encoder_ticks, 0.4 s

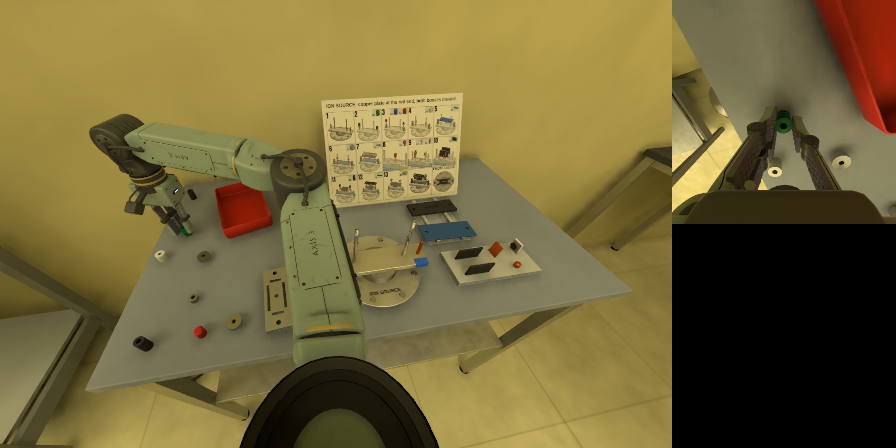R joints -7 101 -87 75 -80 96 -92, 655 426 883, 0 0 -100, -10 -99 0, 20. Torso joints 597. Base. Head 2 45. Camera 237 3 1329, 70 2 -71, 3 -100 0
1971,3197,1059,2897,1138,3138,1003,20,597,0,0,2048,2068,2565

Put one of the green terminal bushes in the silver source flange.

1971,3201,1062,2894,1141,3142,1002,14,598,0,0,2048,2068,2565
